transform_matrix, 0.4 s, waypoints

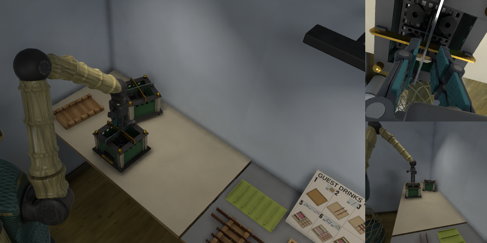R 573 -416 998, 0 0 -100, -66 -75 0, 28. Base. Camera -675 -595 2332, 69 -7 -72, -2 -100 8
matrix: 0.751 -0.661 0.000 0.573 -0.661 -0.751 -0.001 -0.416 0.001 0.001 -1.000 0.998; gripper: 0.028
base: 0.000 0.000 0.000

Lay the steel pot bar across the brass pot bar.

matrix: 0.751 -0.661 -0.003 0.541 -0.661 -0.751 -0.002 -0.403 -0.001 0.003 -1.000 1.064; gripper: 0.067
